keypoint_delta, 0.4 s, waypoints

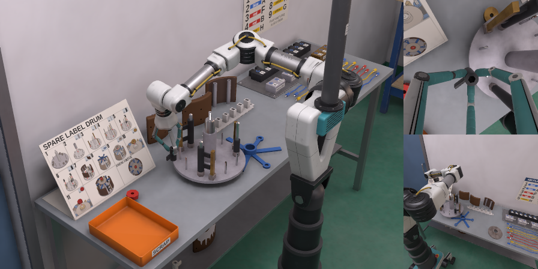R -102 1322 1855, 12 97 23, 98 -8 -19, 19, tips 0 -15 199, 13 8 199, -16 10 199. Base. Camera 1463, 0 56 83, 100 -1 0

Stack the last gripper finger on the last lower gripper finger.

R561410517551498481505500460t500520492i473484487m526485488 B500500500
